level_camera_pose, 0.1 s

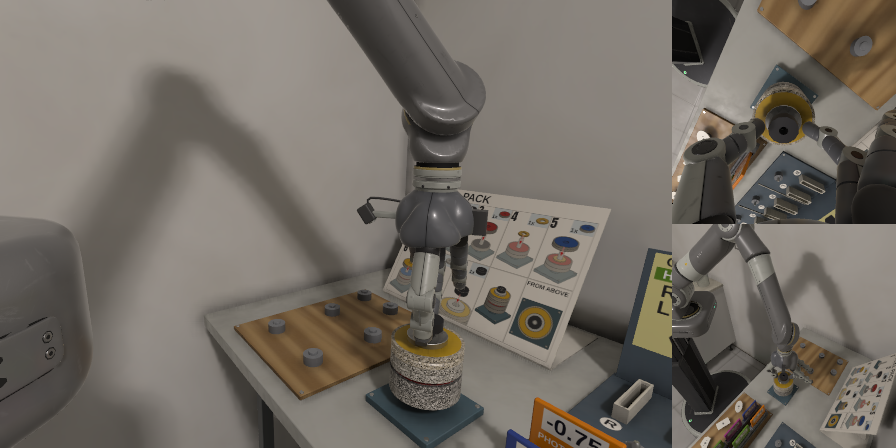R 129 235 490, 0 100 1, 39 -1 92, 51, tips 0 -38 176, 30 124 158, 0 36 178, -30 122 159. Base. Camera 374, 0 21 98, 100 -1 0
R532559372500600501539499592051t500500500i500500500m500500500r500500500 B500500500

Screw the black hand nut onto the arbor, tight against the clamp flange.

R532559372500600500495499600051r500503497
